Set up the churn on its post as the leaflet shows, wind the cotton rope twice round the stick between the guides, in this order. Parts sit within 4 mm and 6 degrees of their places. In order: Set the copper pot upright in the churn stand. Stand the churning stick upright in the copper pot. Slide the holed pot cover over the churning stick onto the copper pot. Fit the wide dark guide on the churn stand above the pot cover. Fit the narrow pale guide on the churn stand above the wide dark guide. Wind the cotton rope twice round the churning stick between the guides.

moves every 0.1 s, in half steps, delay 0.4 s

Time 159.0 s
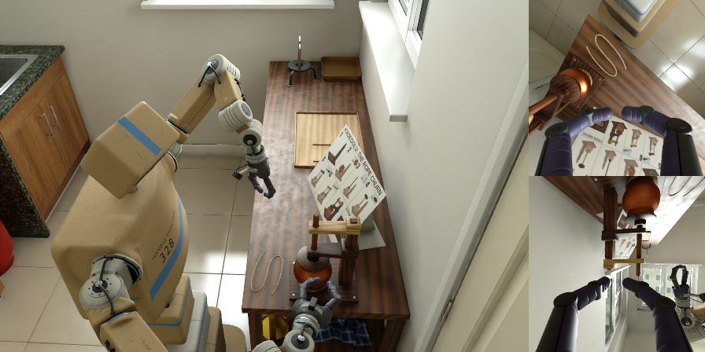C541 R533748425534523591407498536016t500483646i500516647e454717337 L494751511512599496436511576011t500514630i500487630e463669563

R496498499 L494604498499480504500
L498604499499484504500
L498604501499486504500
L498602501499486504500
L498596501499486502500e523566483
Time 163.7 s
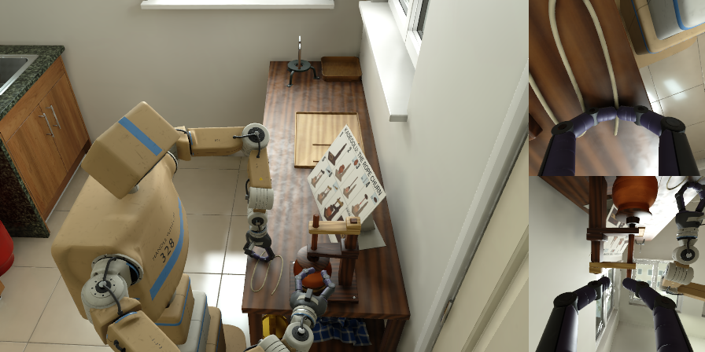C541 R531753435530517594405500530016t500483646i500516647e459724342 L489823503500600500409500541000t500508630i500492631e487722547

L498434501498556491500e492446516
L498436501500556492500e490444514
L498436501501556490500
R500500506 L498436501499556489500
R513510530504500499500 L505436497498556491500
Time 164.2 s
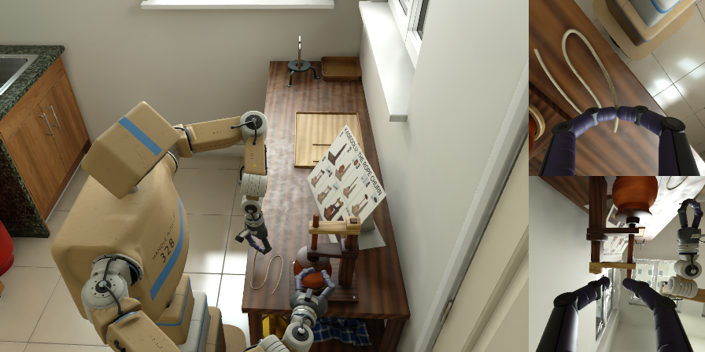C541 R531753435530517594405500530016t500483646i500516647e459724342 L489809503507600498430507571000t500508630i500492631e486711551

R526524558509500498500e540530554 L512438493498556491500
R534530575509502496500 L524438486498556491500
R536528577509502496500 L532440481499556489500
R535522579507500498500 L535440478499556489500
R535518579504498499500 L535440476499556489500
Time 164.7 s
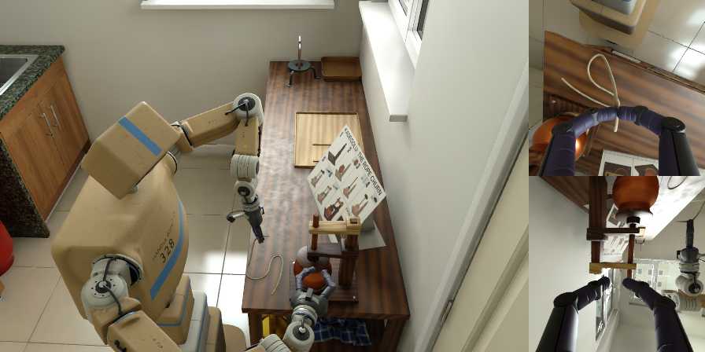C541 R532754437530517594405500530016t500483646i500516647e461725344 L489793503513599492472512595000t500508630i500492631e482698556

R537512580502498499500 L537440477499556489500e487470501
R536510576502498501500 L537442477499556489500
R522502549 L537444479499556489500
R507498520500500500500 L540448481499556489500
L551462486499556489500
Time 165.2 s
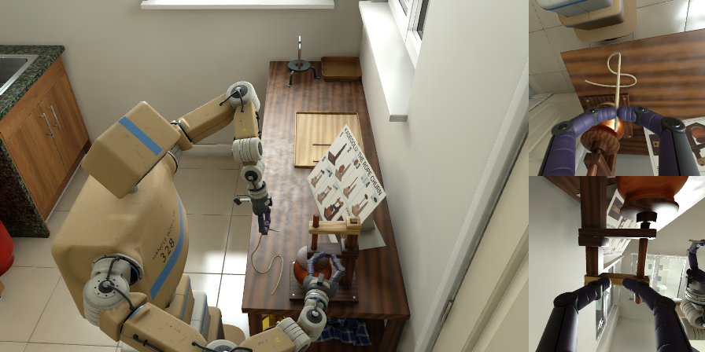C541 R541761456529510595404500529016t500483646i500516647e471734363 L498778498516597483522513597000t500508630i500492631e478690559

L560478491499556489500
L569490497497558489500
L574496503497558487500
L573500505499556487500e516504463
L574500503499554487500i500509495e517502449
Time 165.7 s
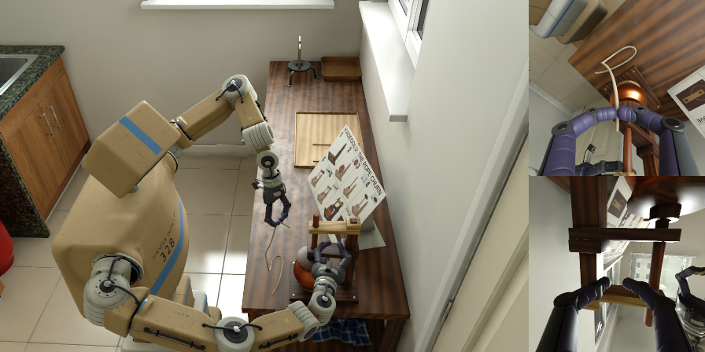C541 R547762467527509596404500527016t500483646i500516647e475737376 L509765493514596475566510574000t500508630i500492631e476685559

L582504496497548489500
L589508490492540490500
L585514477486524490500
L570518462480510491500
L541520453475500493500
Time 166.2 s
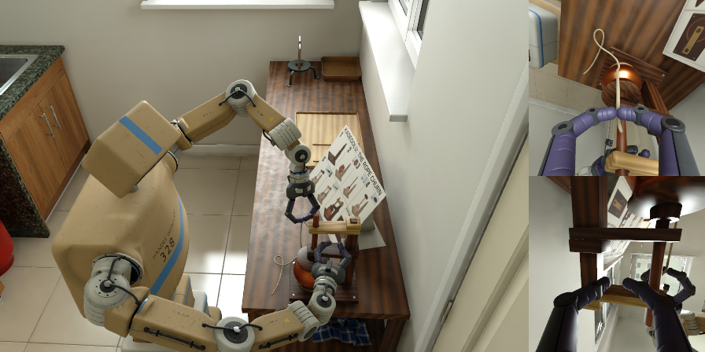C541 R547762467527509596404500527016t500483646i500516647e475737376 L528764493507594468594504533000t500508630i500493631e479686552

L518516453474498495500
L504508468483496495500
hold
hold
hold
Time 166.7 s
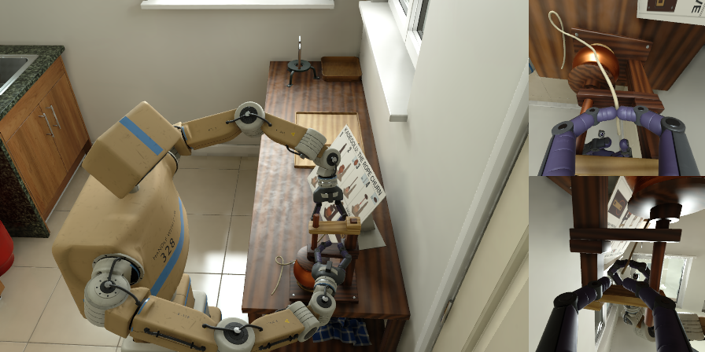C541 R547762467527509596404500527016t500483646i500516647e475737376 L547768486506589454599500513000t500508630i500493631e486696537

hold
hold
R496496499 L494498500
R494496498 L492498500
hold
hold
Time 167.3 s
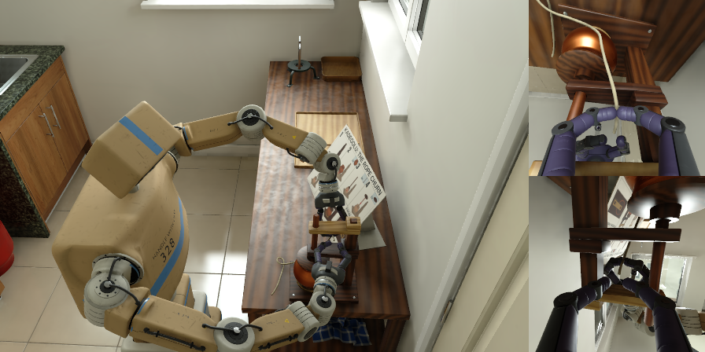C541 R547762467527509596404500527016t500483646i500516647e475737376 L548769482508585448599500515000t500508630i500493631e486699539

hold
R499506520
R502514540i500499500 L496498499500502500500
R506514549t500504499i500494498
R506508541t500501500i500499500 L496498501
R500502525t500503499i500496499
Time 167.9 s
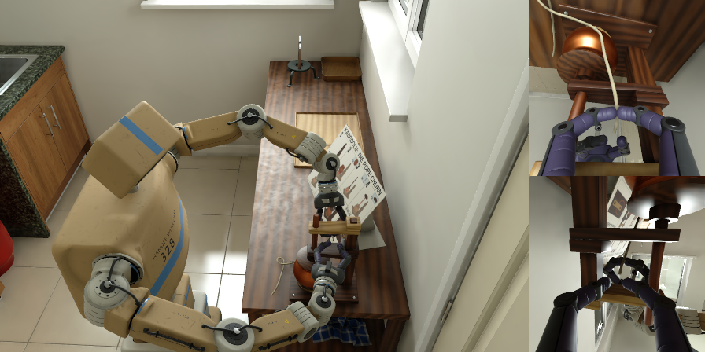C541 R546762467527509596404500527016t500483646i500516647e475737376 L547770482508585448599500515000t500508630i500493631e486699540

Rt500500501i500501501
hold
R497496497t500504501i500497501
Rt500505500i500496500
Rt500506500i500495500
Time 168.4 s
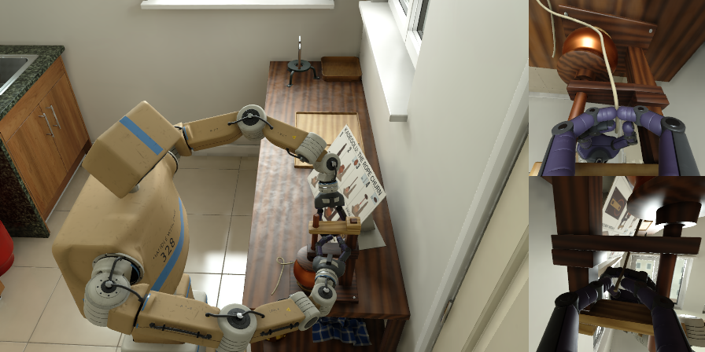C541 R548766476527509596404500527011t500486646i500513646e476739387 L548770482508585447599500514000t500508630i500493631e486699539

Rt500506500i500495500
Rt500506500i500495500
Rt500507499i500493499
Rt500504499i500495499
Rt500507497i500491496
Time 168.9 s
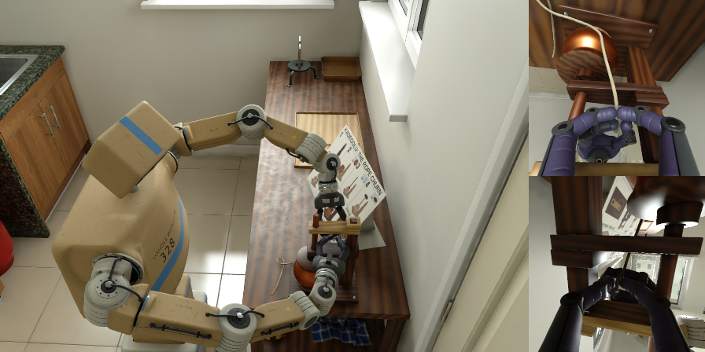C541 R548766476527509596404500527003t500490646i500510647e476739387 L548770482508585447599500514000t500508630i500493631e486699539

Rt500511495i500486494
Rt500513494i500482492
hold
hold
Lt500495497i500508495
L496498499t500500498i500502497
Lt500506499i500495499
Lt500508500i500492500
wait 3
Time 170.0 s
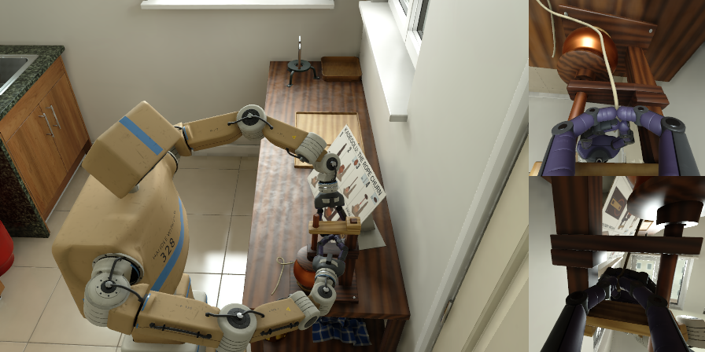C541 R548766476527509596404500527000t500494647i500509648e476739387 L548770482508585447599500514000t500508630i500493631e486700539

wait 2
L496498499
R487496478 L490490516512500501500
R473498443 L482474547532504504500
R449500427501502498500 L467462555534512496500
R422500441501502498500 L449464538519528482500
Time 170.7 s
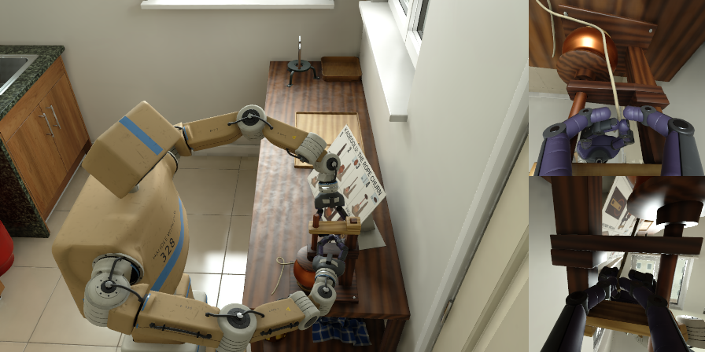C541 R548766476527509596404500527000t500494647i500509648e476739387 L548770482508585447599500514015t500516630i500485631e486700539

R403500475500502500500 L434476522503540474500
R398496504500502500500e473496437 L432478515495546470500
R400492526500502500500e483496462 L433480510493546469500
R407482540 L433478505492548469500
R418474539500500500500 L435480502489546472500
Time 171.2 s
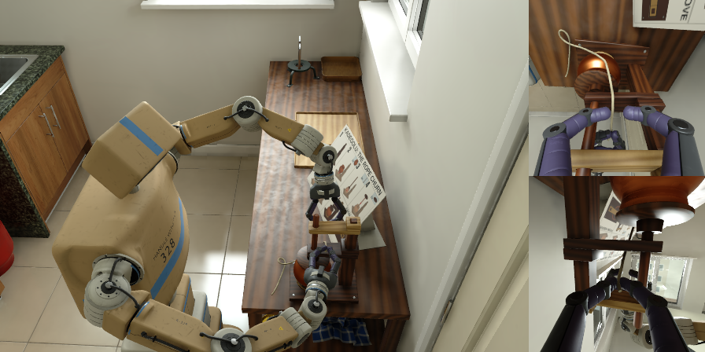C541 R539766465529509595404500529000t500494647i500509648e472738368 L542765490508592462600494505015t500516630i500485631e483690541

R426466530500502500500 L438480500485544471500e464500567
R431460517501504498500 L441484495478540472500
R431458511 L444486485470534474500
R444466508502502501500 L448488478463532474500
R472480505 L451488475459530475500
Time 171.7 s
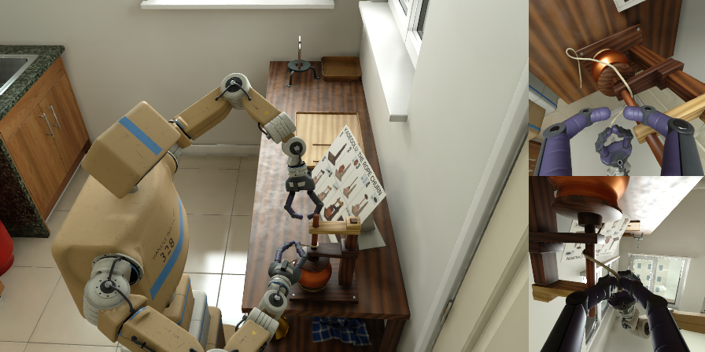C541 R516763470531509595405500531000t500494647i500509648e467737357 L526760492516586452588466467015t500516630i500485631e474685563

L453490475459530475500
R498498499 L455490474458528477500
L462490480466522481500
L480494489482512489500
L493496496
